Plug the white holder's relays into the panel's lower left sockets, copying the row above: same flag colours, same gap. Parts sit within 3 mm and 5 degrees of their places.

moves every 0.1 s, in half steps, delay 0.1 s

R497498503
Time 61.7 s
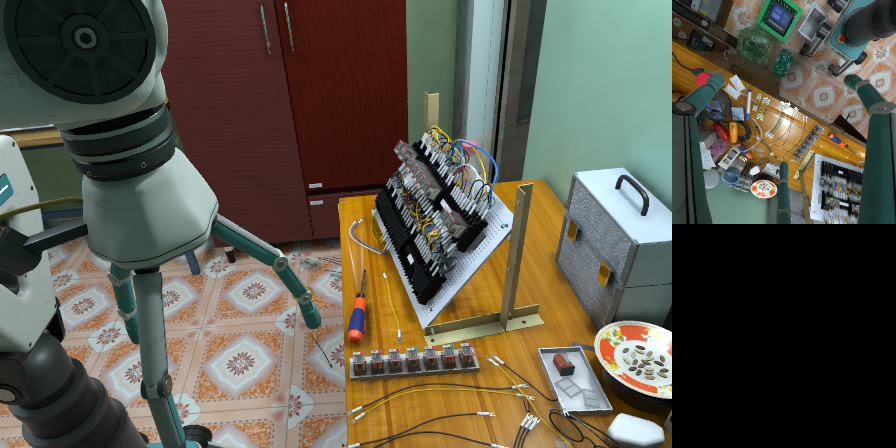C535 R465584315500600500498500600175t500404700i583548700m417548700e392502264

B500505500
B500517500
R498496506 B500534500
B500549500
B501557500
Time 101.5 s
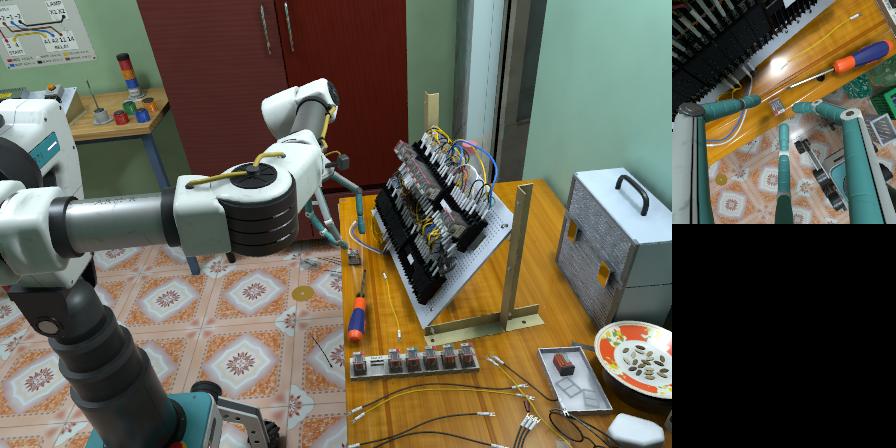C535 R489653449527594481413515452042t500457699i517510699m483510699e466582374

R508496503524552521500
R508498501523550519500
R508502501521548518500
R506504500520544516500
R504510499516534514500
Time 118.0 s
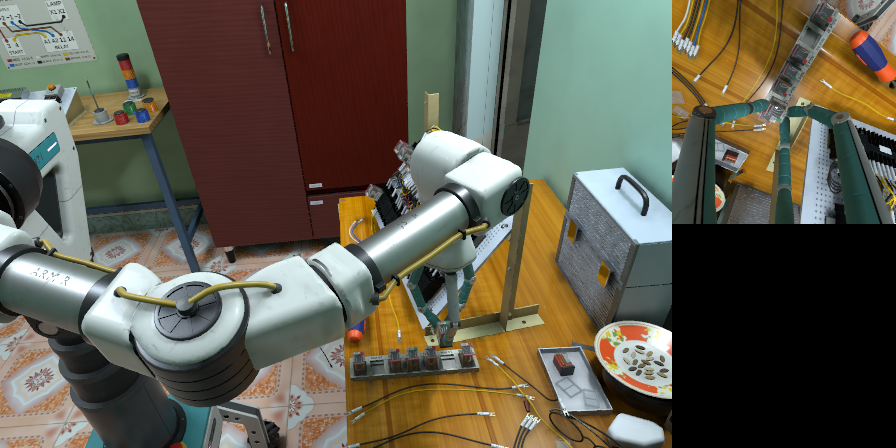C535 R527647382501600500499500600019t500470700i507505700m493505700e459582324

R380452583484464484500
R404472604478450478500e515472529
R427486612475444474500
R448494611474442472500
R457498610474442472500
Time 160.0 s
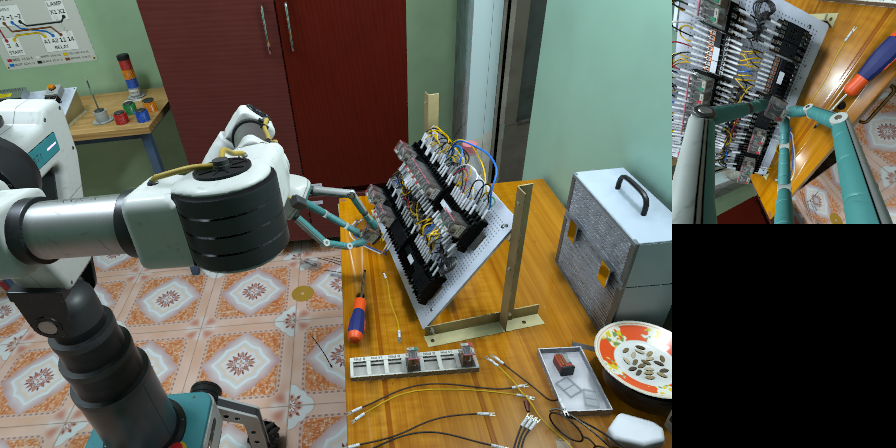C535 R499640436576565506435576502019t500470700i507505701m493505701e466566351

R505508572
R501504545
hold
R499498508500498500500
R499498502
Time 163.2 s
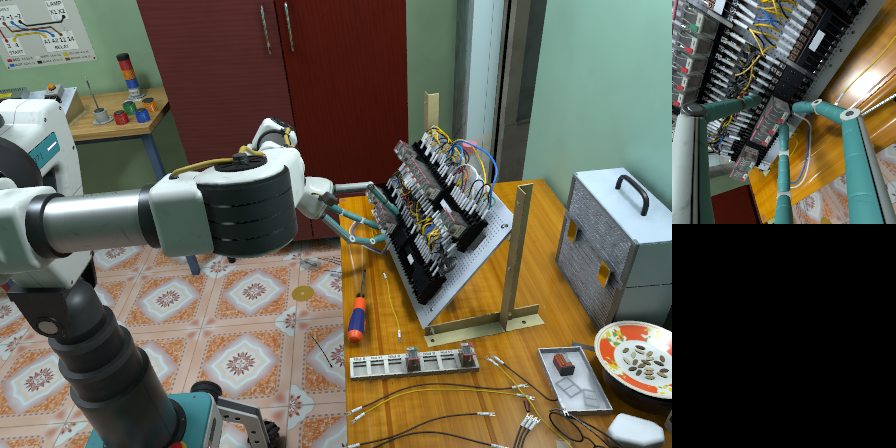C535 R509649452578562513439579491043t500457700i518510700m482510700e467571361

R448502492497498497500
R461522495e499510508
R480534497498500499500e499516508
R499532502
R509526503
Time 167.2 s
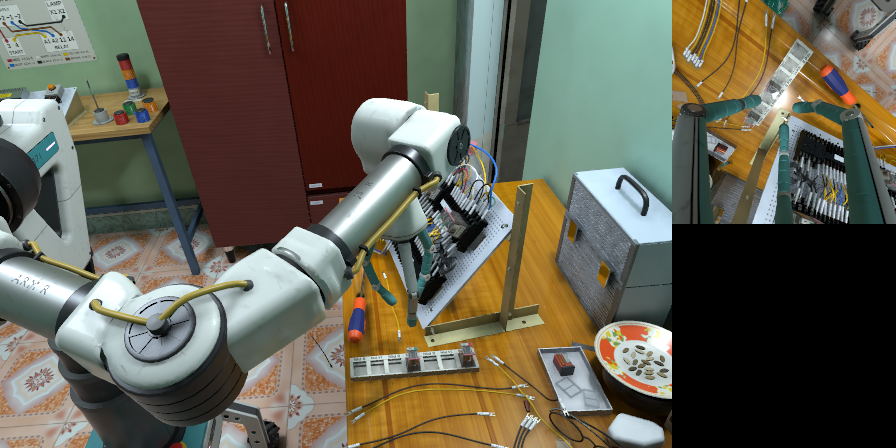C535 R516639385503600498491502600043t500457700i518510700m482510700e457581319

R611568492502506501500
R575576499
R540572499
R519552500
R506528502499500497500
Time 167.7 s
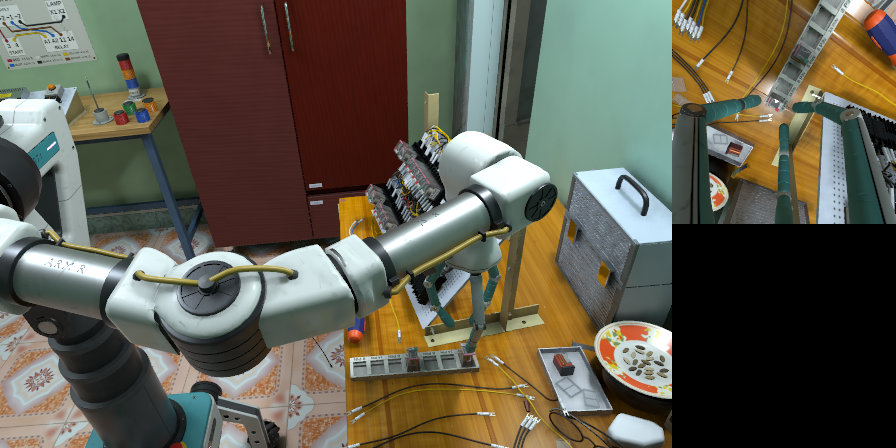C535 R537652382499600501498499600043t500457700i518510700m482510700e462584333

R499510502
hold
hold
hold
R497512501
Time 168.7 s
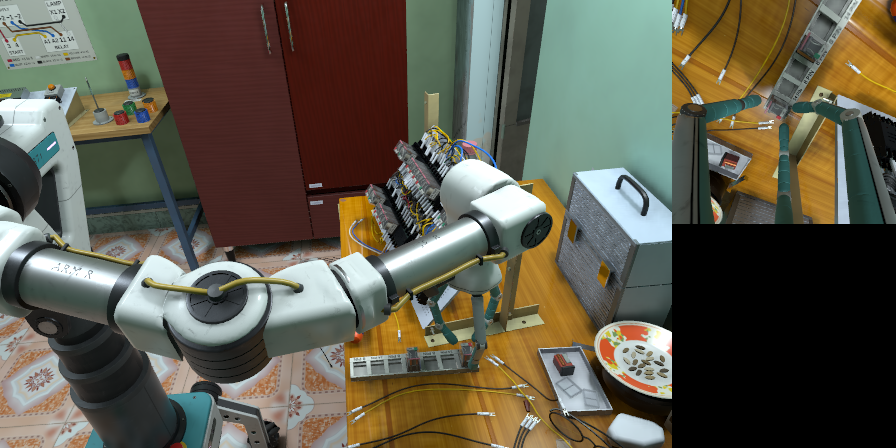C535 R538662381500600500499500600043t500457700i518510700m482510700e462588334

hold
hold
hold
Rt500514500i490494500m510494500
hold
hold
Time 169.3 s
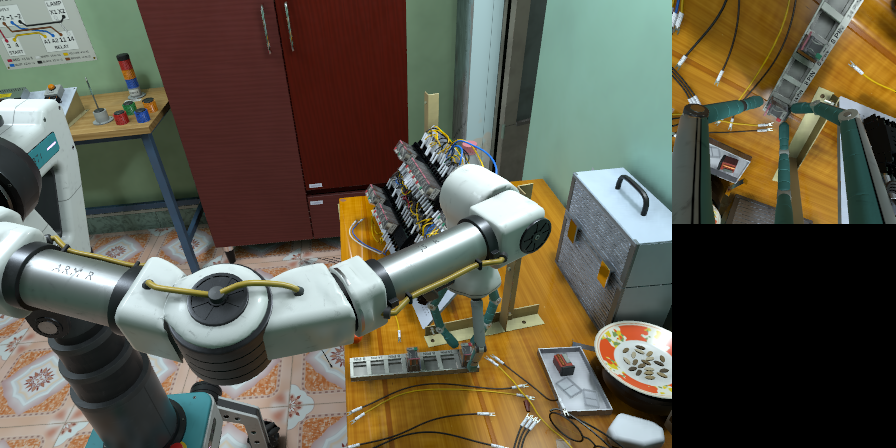C535 R538663381500600500499500600030t500465700i513507700m487508700e462589334

Ri496497499m504498499
Rt500506499i494496498m505496498
Rt500508498i492494497m507495498
Rt500510497i491493496m508494497
Rt500512497i492492496m508493497
Rt500513497i492491496m508491497
Rt500514497i493489495m507490496
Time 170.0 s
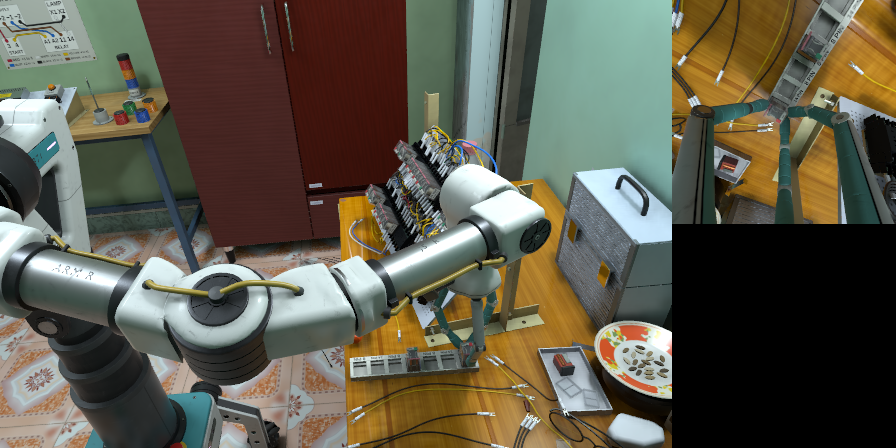C535 R538663381500600500499500600019t500470699i507506700m493506700e462589334

hold
hold
R497474503
R497450503
R490412503
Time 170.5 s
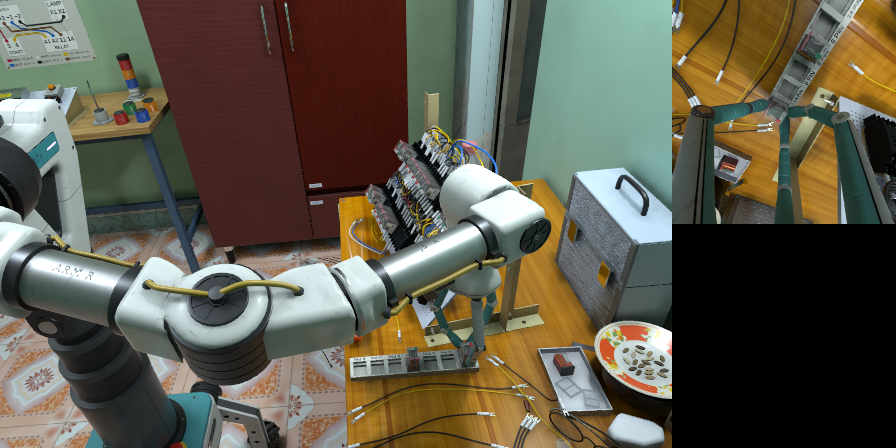C535 R538663381500600500499500600018t500470699i507505699m493505700e462588334

R473390503500498500500
R434386507499496497500
R392400511497492497500
R373426530491478490500
R375450547484464484500
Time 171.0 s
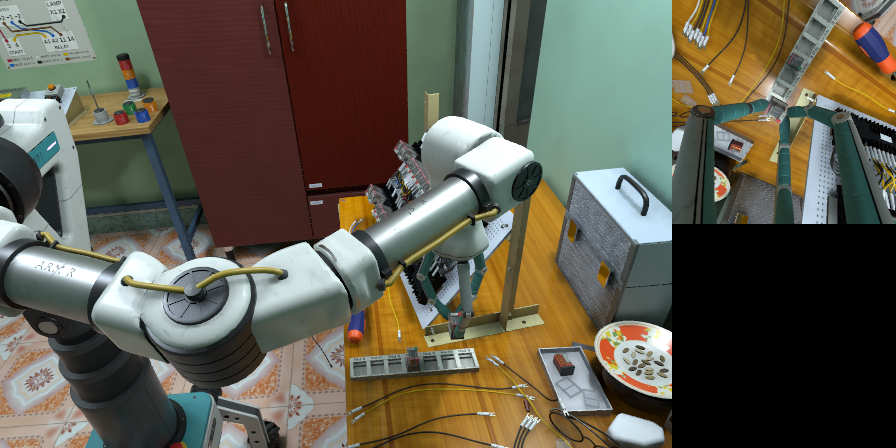C535 R530644382502600499497501600018t500470699i507505699m493505700e460581326

R399472564478452478500
R422486570475446474500
R443494571475442474500
R454500571475442474500
R461502569475442474500
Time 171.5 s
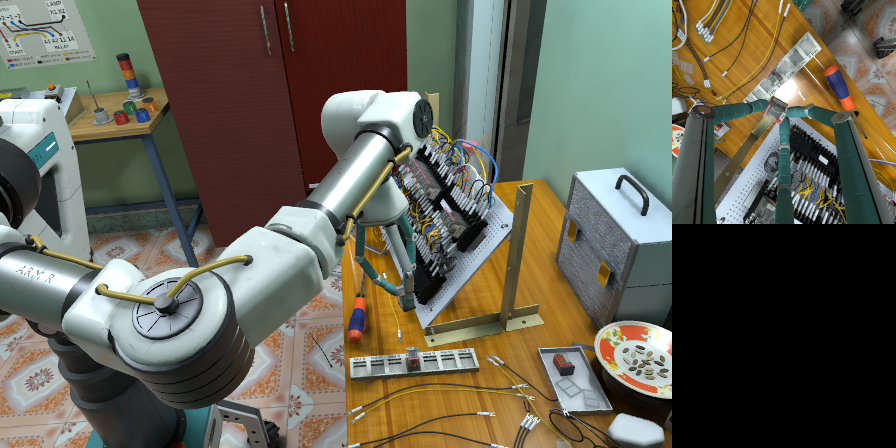C535 R512637392519598489468517593018t500470699i507505699m493505700e458578322

R465502568476442472500
R468504567476442472500
R472506567476442472500
R474506567476442472500
R475506565476442472500
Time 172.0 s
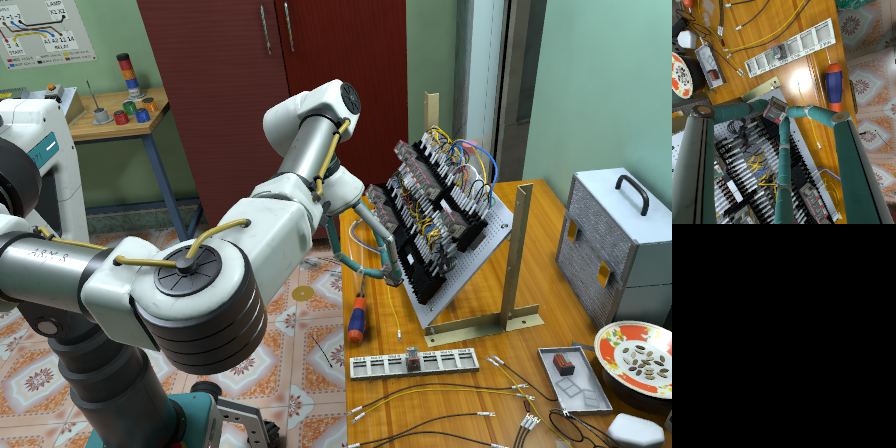C535 R507638405543589485440540569018t500470699i507505699m493505700e461575329

R475508565476442472500e510482531
R476508563476442471500
R476508563476442471500
R476508563476442472500
R479508567476442472500
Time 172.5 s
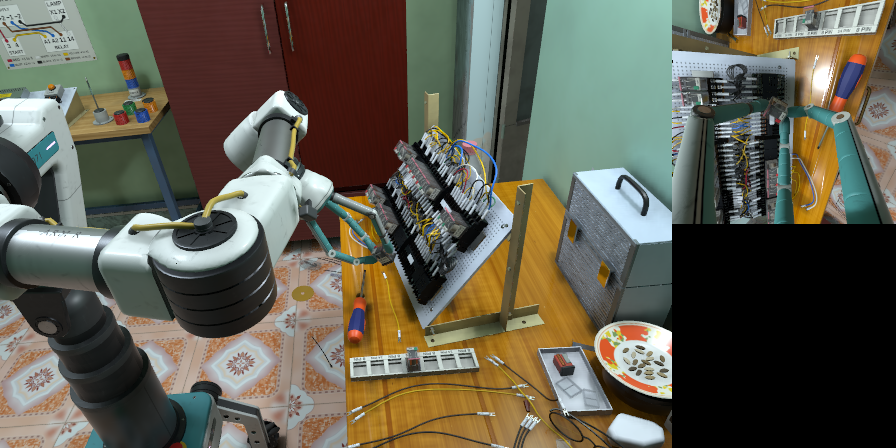C535 R504639419564576493429562533018t500470699i507505699m493505700e464572336

R482510574476444472500
R485512584480450474500e511490553
R489516592482458479500e512494563
R494514585488470485500
R498512571
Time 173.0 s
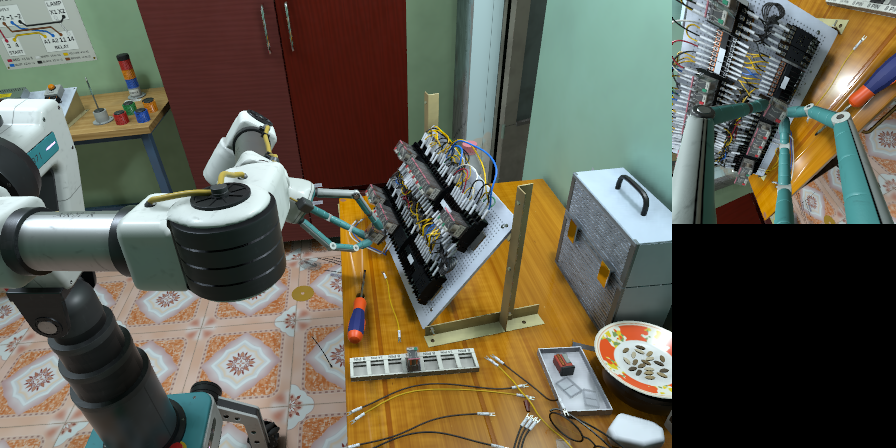C535 R501640435577563509437578497018t500470699i507505699m493505700e466570346

R499506544497492497500
hold
R499500508
hold
hold
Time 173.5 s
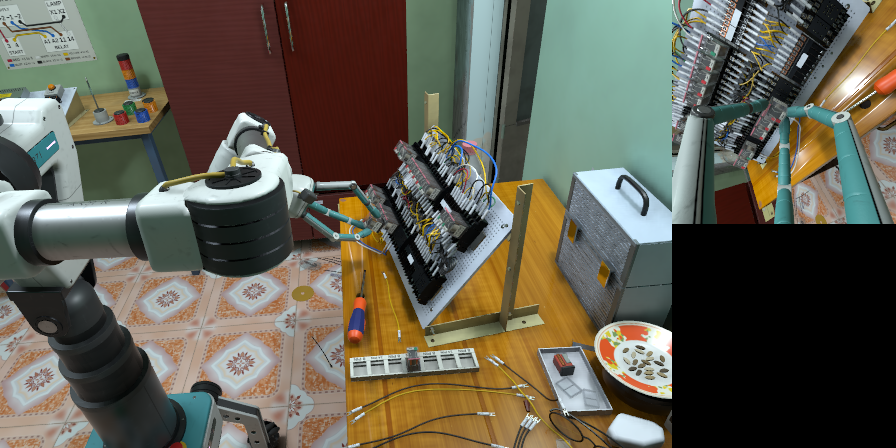C535 R501642444578561513440579489018t500470699i507505699m493505700e467571353

R506506502503496499500
R516512503505492498500
R528524504
R537528504
R538528507
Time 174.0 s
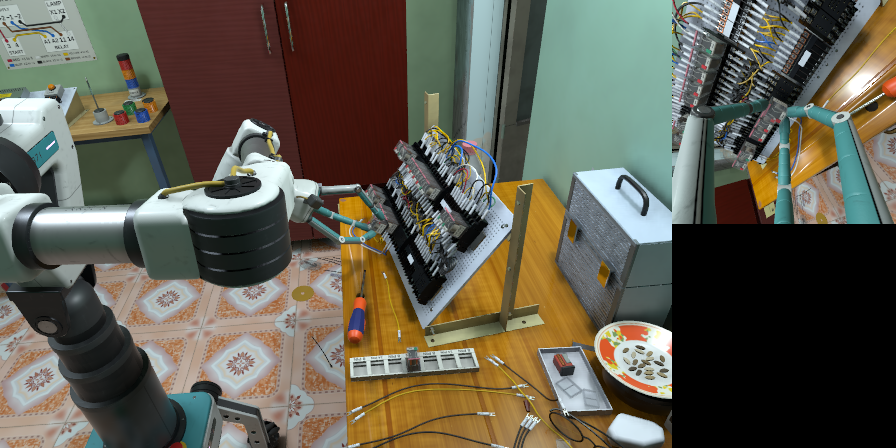C535 R504645445578560517441580489018t500470699i507505699m493505700e466572351

R533524507501500498500
R523518506
R513512505
R508504503
Re501496498
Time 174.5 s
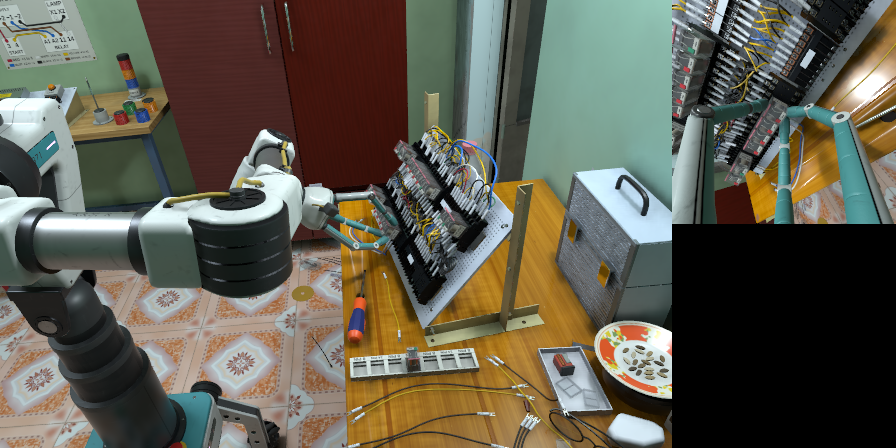C535 R510649446579559517442581489018t500470699i507505699m493505700e466576350

hold
R499498502
hold
hold
Rt500483500i512507500m488507500
Rt500481500i510506498m490506498
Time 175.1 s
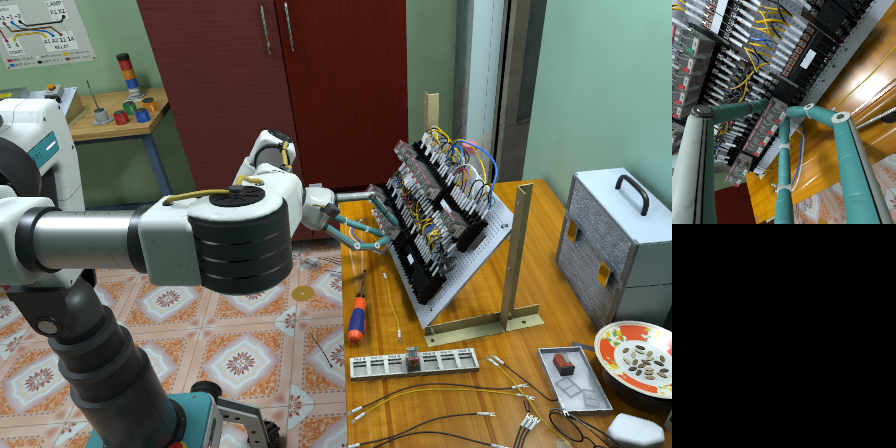C535 R511649446579559517442581489018t500470699i507505699m493505700e466575351

Rt500480500i509506497m491506497
Rt500494500i507504500m493504500
Rt500504500i502501502m497501502
Rt500507500i500499503m499499502
Rt500506500m502498501
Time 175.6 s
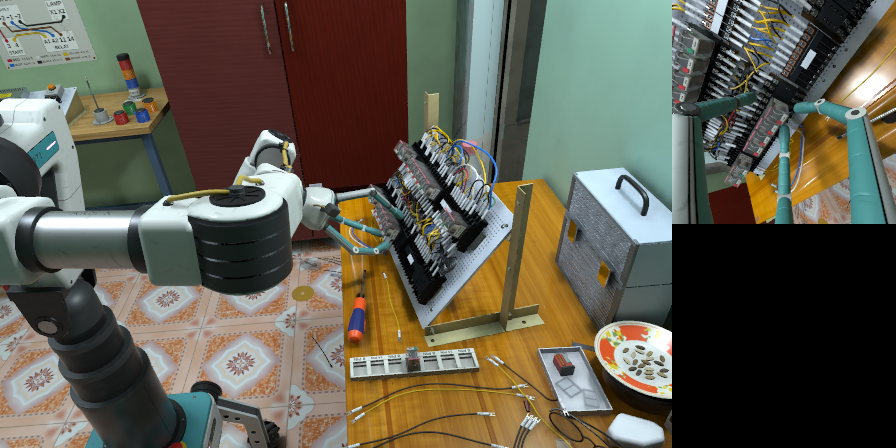C535 R511649446579559517442581489050t500452699i519512698m481512699e466575351

hold
hold
hold
R485488499497502501500
R471480498497504501500
R454484499497506501500
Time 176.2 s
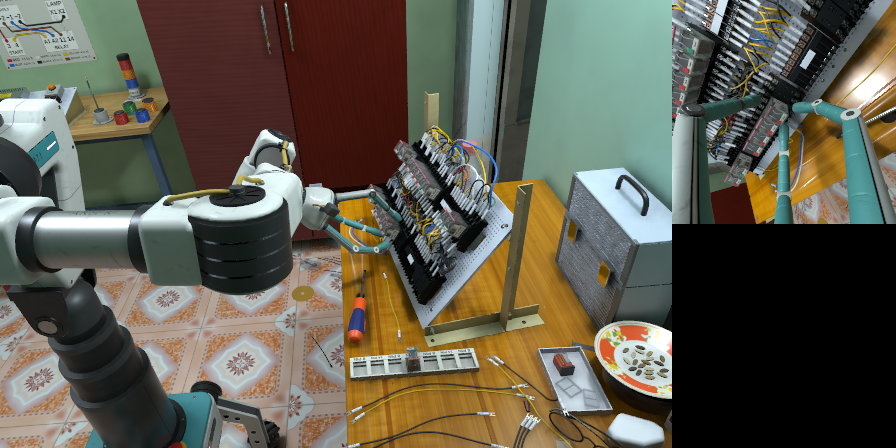C535 R510649446579560516441580489042t500457699i517510699m483510699e466575351

R446500498497506501500
R458520498497504501500
R478532501e500518511
R499532504
R511526506
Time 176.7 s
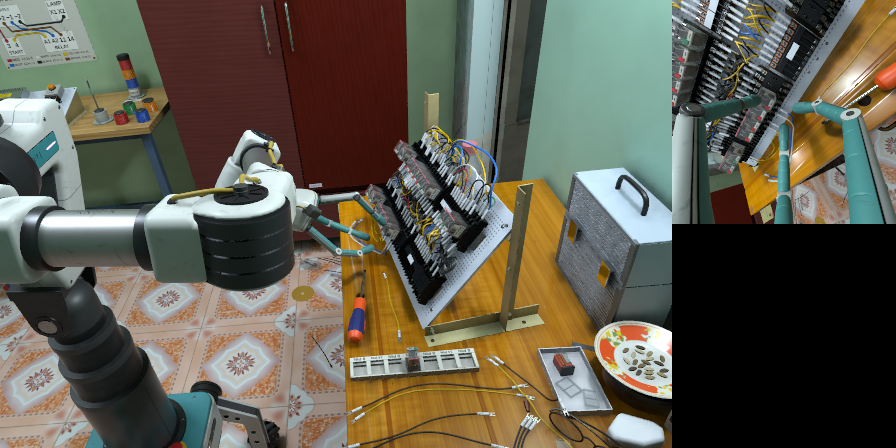C535 R503651445579560513440580490042t500457699i517510699m483510699e467576353

R517520506
R523522506t500503501
Rt500505502
Rt500506503
R520518505t500507504
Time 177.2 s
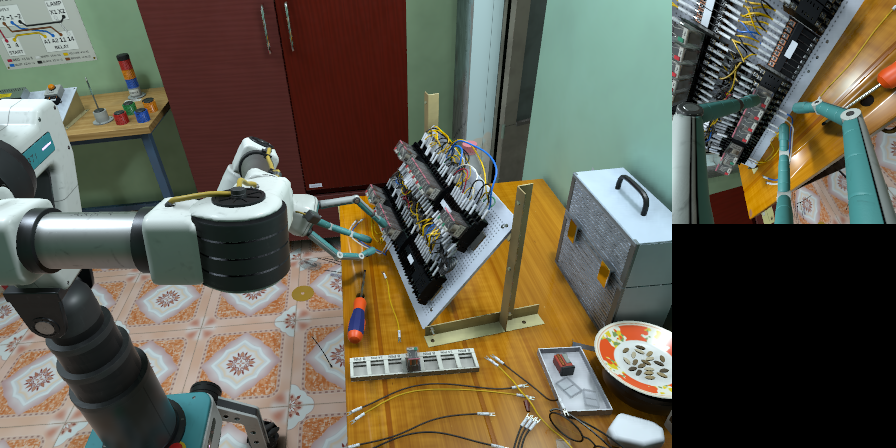C535 R503652445581558514443582491043t500457699i517510699m483510699e467578355

Rt500508504
hold
Rt500507501
R511516504t500505499
R496504501t500504497
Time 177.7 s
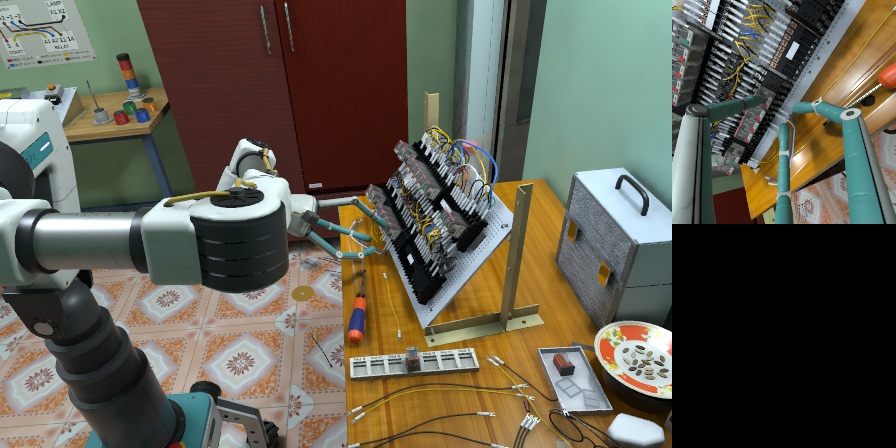C535 R503651445582556514445583492041t500459701i517510699m483510699e467578355

R470482494495500513500t500503496
R438454484500504513500t500503496e501468485
R427432466505516515500t500498498
R440436447512532519500t500497501
R477458433519546526500t500497503
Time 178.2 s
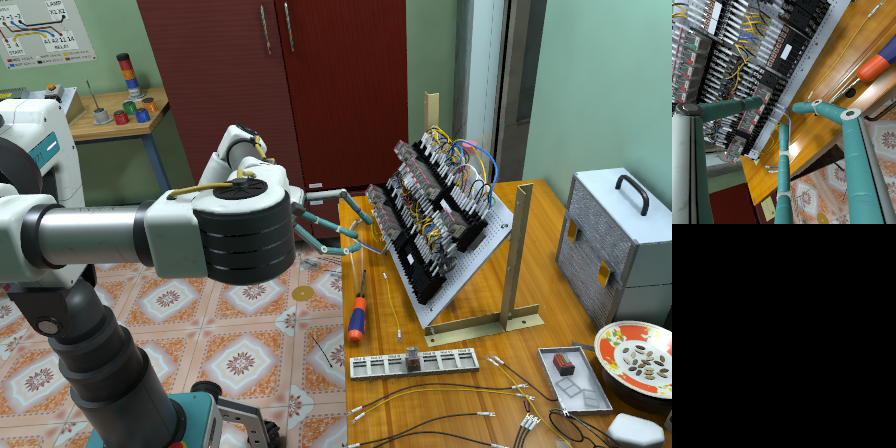C535 R495646442578562511439579495041t500460697i517510699m483510699e467575354

R506478428522554527500
R523488428524558528500
R532494428524558528500
R535496430524558529500
R538498428524556529500e484520442
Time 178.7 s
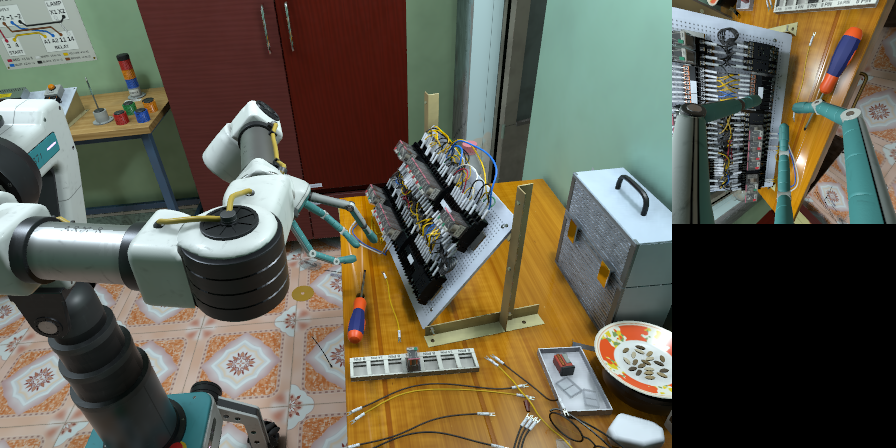C535 R496643426566575495429564531042t500457700i517510699m483510699e466577344

R538498428524556529500e484516443
R536498428524556528500
R538496427524558528500
R538498427524558528500
R539498425522558527500
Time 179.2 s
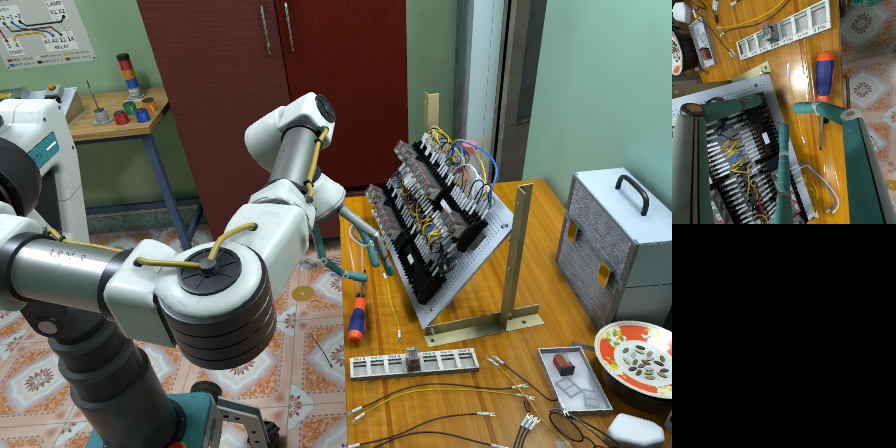C535 R503643411544589487438541567042t500457700i517510699m483510699e462581333

R539498425522556527500
R537498424522556527500
R538500422524556528500
R538502422524556528500
R538506422524556528500
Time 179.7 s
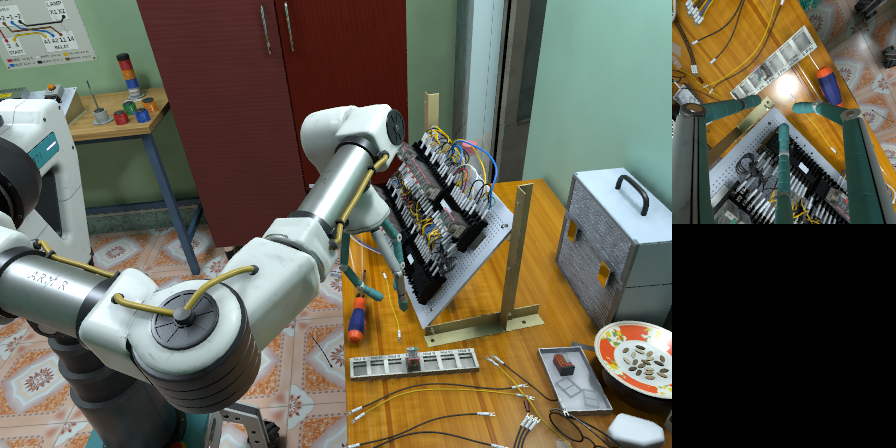C535 R509644395521597489465518592042t500457700i517510699m483510699e459584324

R536520428522552527500
R531538435519548524500
R524554451515536518500
R515558469509522510500
R505546487505510504500
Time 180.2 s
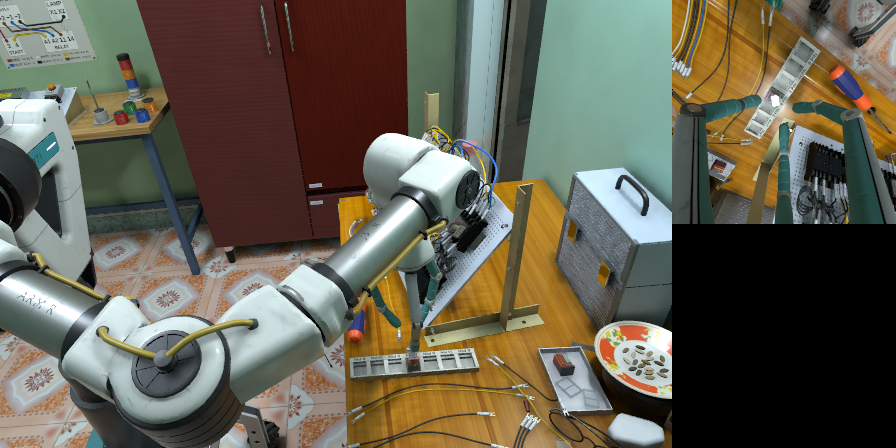C535 R515651382501600499496501600042t500457700i517510699m483510699e455589318

R501528498
hold
hold
hold
hold
R497512503498500499500
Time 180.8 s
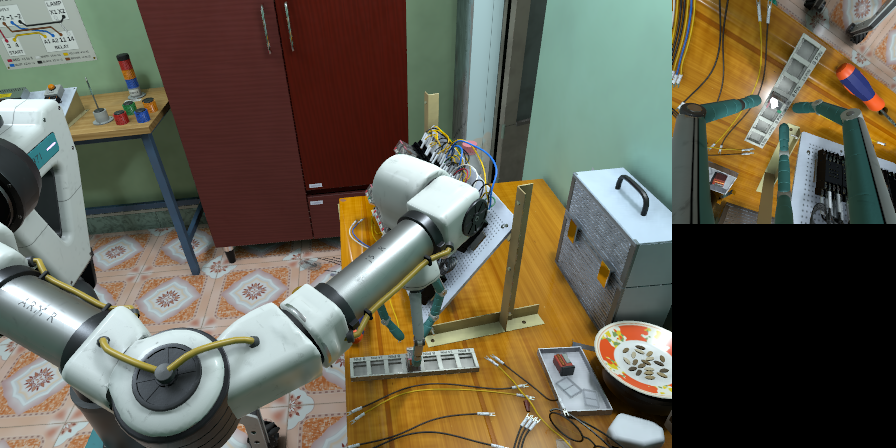C535 R516656381500600501498499600042t500457700i517510699m483510699e454593317

R497526503
R497538503
R497536501
R497524501
R499512502
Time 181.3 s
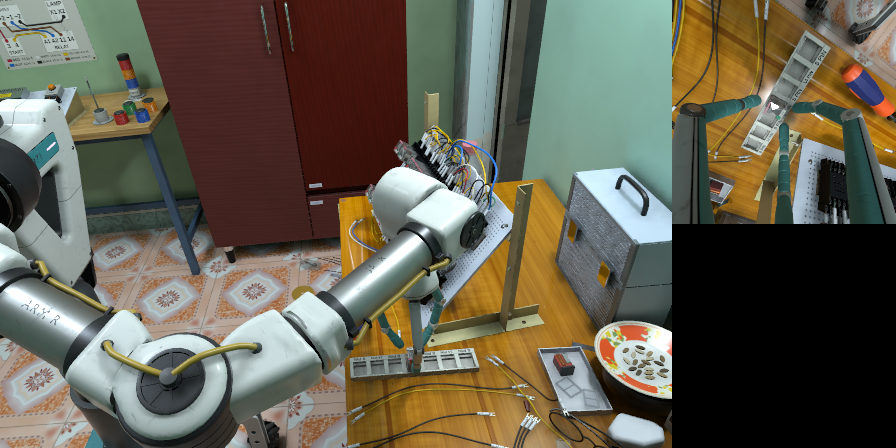C535 R515662381500600500498500600042t500457700i517510699m483510699e453595317

R499502502
hold
hold
Rt500514500i490494500m510494500
hold
hold
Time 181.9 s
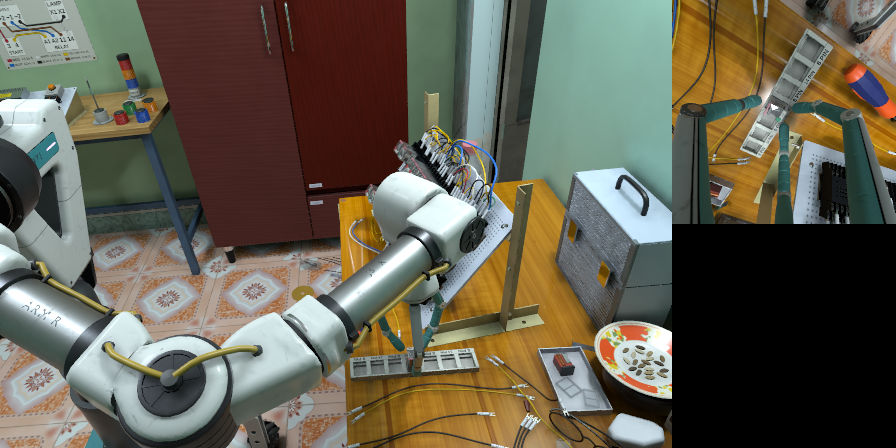C535 R516663381500600500498500600038t500461700i516509699m484509700e453595317

Rt500504500i496497500m504497500
Rt500506499i495496499m505496499
Rt500508499i494495499m507495498
R497498501t500510498i493493498m508493497
Rt500512497i493493497m508492496
Rt500513497i493492496
Rt500515497i493491495m507491495
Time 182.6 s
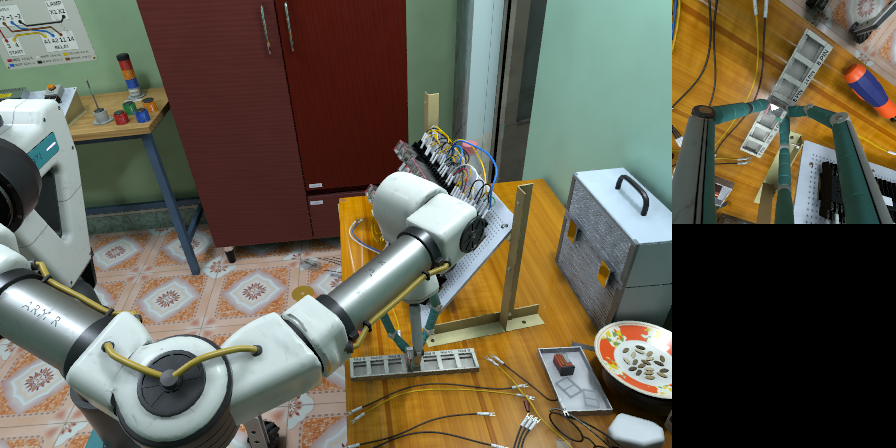C535 R516663381500600500498500600019t500469700i507505701m493505700e453595317

hold
hold
hold
R497476501
R497450503
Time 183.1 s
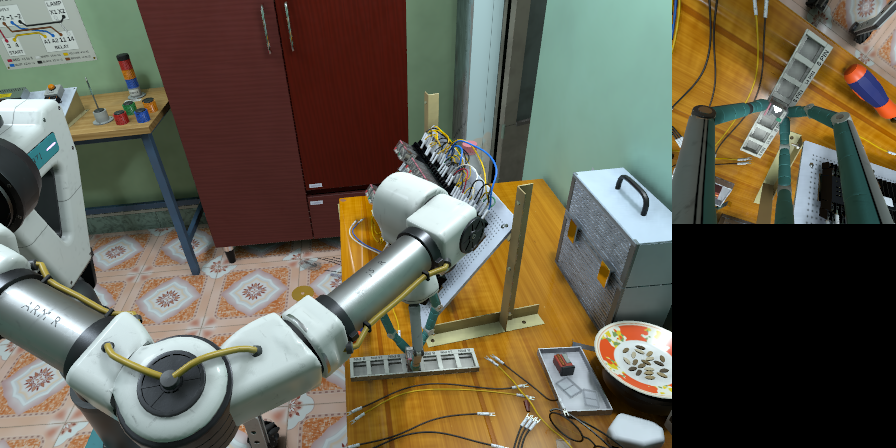C535 R516663381500600500498500600019t500470700i507505699m493505699e453595317

R495416509497496497500
R487396519494490494500
R471406541488476487500
R455430561483460481500
R446460576479450476500
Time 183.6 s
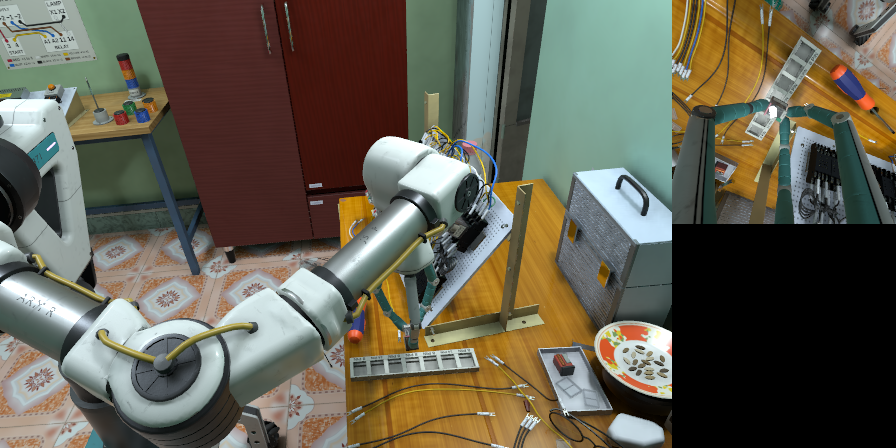C535 R514649383503600498494502600019t500470700i507505699m493505699e455589318

R442478579475444474500
R448486577476444472500
R453490573475444474500
R462492567476444472500
R465496562475444474500e517476531
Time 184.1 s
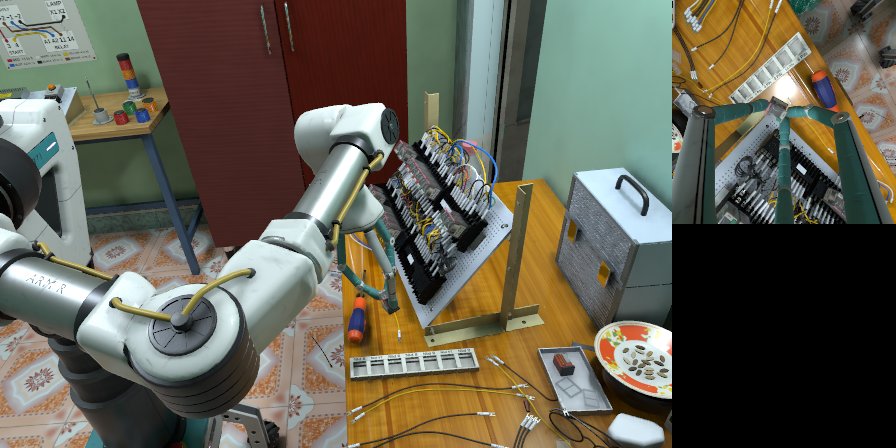C535 R505643397524596487460522589019t500470700i507505699m493505699e459584324

R471496560476444472500
R476494555476444472500
R481496553478444473500
R484496552478442473500
R487498549476444472500
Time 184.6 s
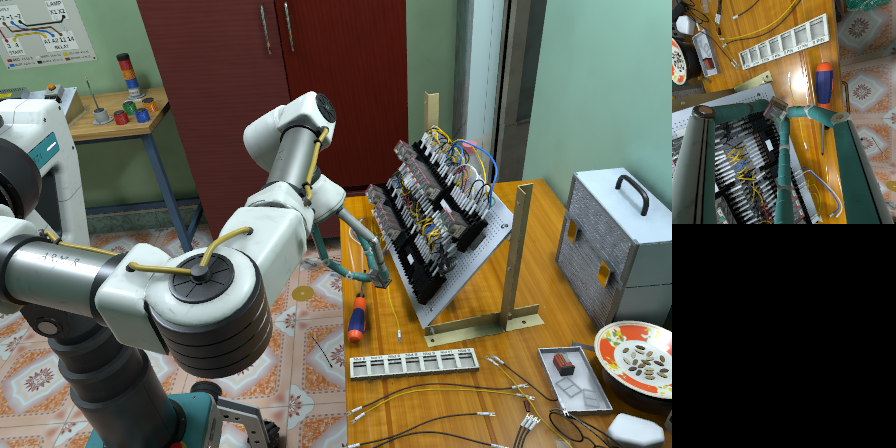C535 R502642409548587486436545562019t500470700i507505699m493505699e462580331

R490496547476444472500
R492498548476444472500
R494498547476444472500
R494500553476444472500
R496502560478444473500e505476521
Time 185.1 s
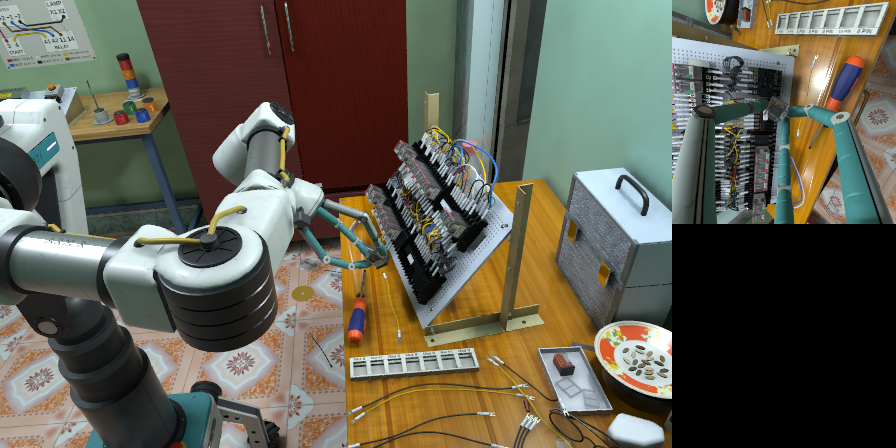C535 R501641419568574495430566526019t500470700i507505699m493505699e463576335

R497504569479448476500
R501506575482456479500
R500508572488470485500
R503508563493482491500
R503504541
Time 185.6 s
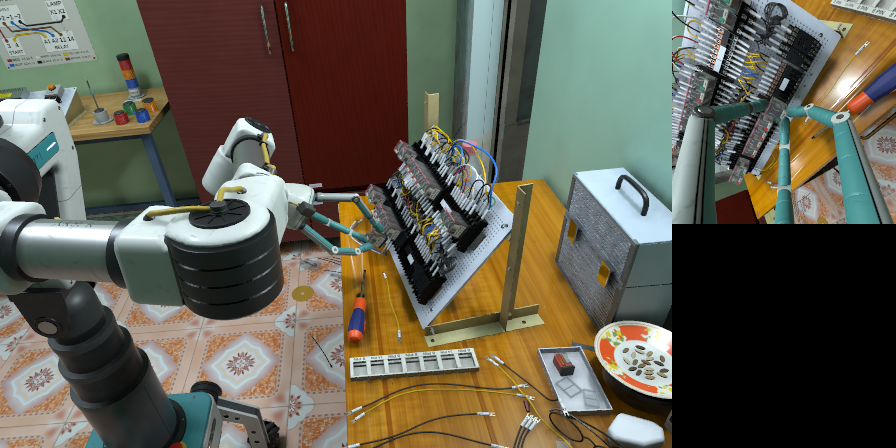C535 R502641433578562511438578493019t500470700i507505699m493505699e465573342

hold
hold
R497498503
hold
hold
R507508505499500496500
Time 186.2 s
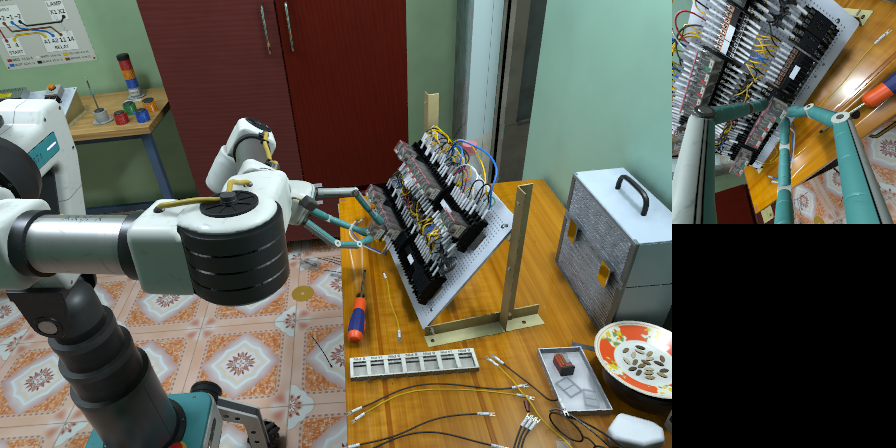C535 R502642438578561513440579490019t500470700i507505699m493505699e466574346

R518516509501502492500
R530528511
R537530511
R535526508
R530522506
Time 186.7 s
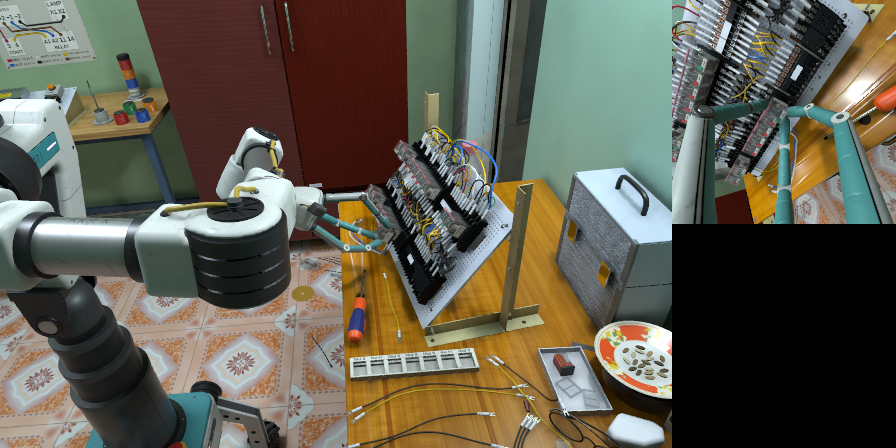C535 R507646440580558512443581491019t500470700i507505699m493505699e466576348

R520516505
R513510505e500502500
R508504503
hold
hold
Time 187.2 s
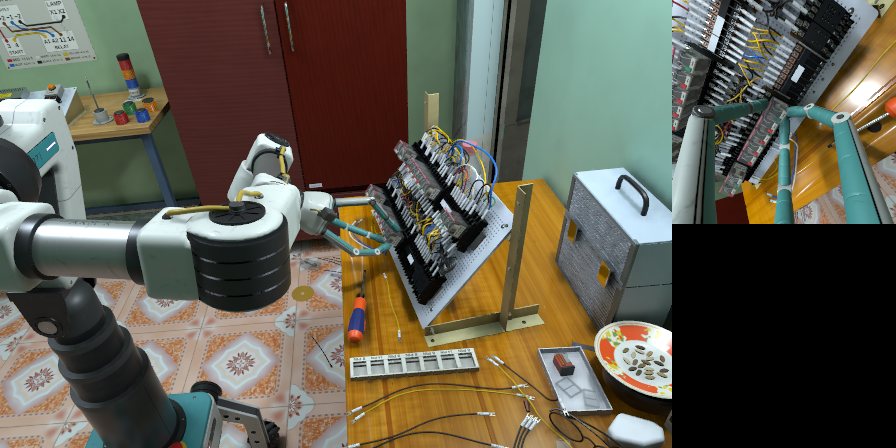C535 R511649440581558512443581490019t500470700i507505699m493505699e466578348

R499496502
R497494501502498501500
hold
R499496502
R501498503
R501500503
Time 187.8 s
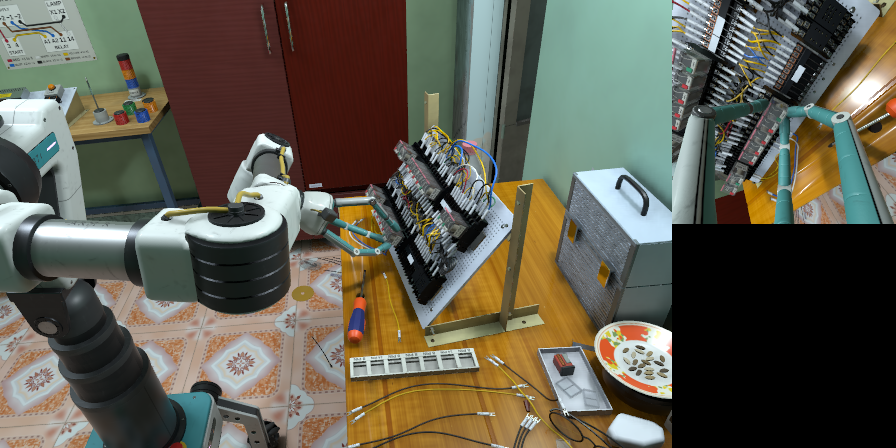C535 R511649440580558513443581491019t500470700i507505699m493505699e466578347

R501500503
hold
hold
hold
Rt500485500i511506500m489506500
Rt500481500i511506499m489506499
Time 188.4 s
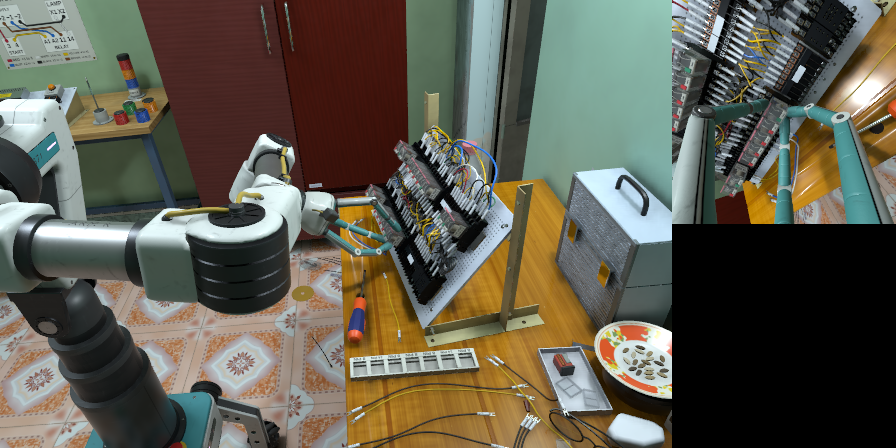C535 R511649440580558513443581491019t500470700i507505699m493505699e466578347

Rt500481500i510506498m490506498
Ri507505500m492505500
Rt500502500i502501501m498501501
Rt500506500i499499502m500499502
Rt500506500
